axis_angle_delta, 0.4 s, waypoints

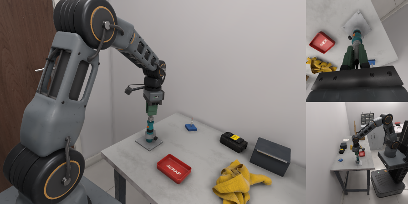R 503 19 983, 0 0 -100, 64 77 0, 13. Base. Camera -60 -319 1317, 79 47 -40, 53 -84 7

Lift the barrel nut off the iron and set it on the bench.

position: 0.0 0.0 0.2; rotation: 0.00 0.00 1.00 29.5; gripper: 0.0
base: 0.0 0.0 0.0
